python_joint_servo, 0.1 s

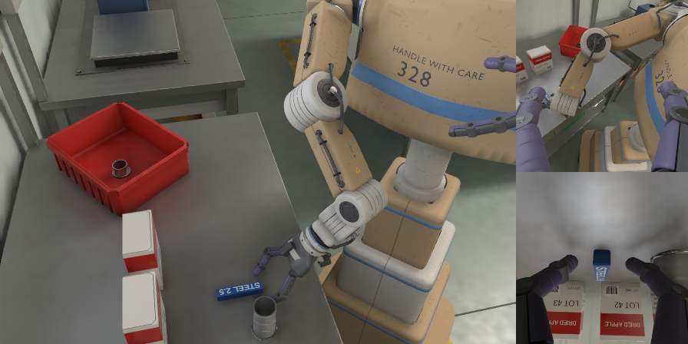R joints 75 -14 -130 56 -76 -29 128, 470 -185 20, 47 -47 -74, 71 71 0, 54, tips 0 -36 146, 0 35 147. L joints 115 56 -86 121 -27 41 -153, 298 72 494, -12 -90 -42, -97 2 25, 126, tips 0 75 146, 0 -74 147. Torso joints 619. Camera 939 106 860, -62 -40 -68, -54 84 0
right.servo_j([1.302, -0.251, -2.278, 0.975, -1.323, -0.499, 2.236])
right.gripper.move(0.054)
right.move_thumb(0.000, -0.036, 0.146)
right.move_index(0.000, 0.035, 0.147)
left.servo_j([2.000, 0.981, -1.502, 2.112, -0.476, 0.708, -2.675])
left.gripper.move(0.126)
left.move_thumb(0.000, 0.075, 0.146)
left.move_index(0.000, -0.074, 0.147)
torso.move(0.619)

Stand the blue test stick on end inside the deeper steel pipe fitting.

right.servo_j([1.285, -0.245, -2.274, 0.960, -1.308, -0.516, 2.217])
left.servo_j([1.999, 0.981, -1.503, 2.113, -0.475, 0.707, -2.678])
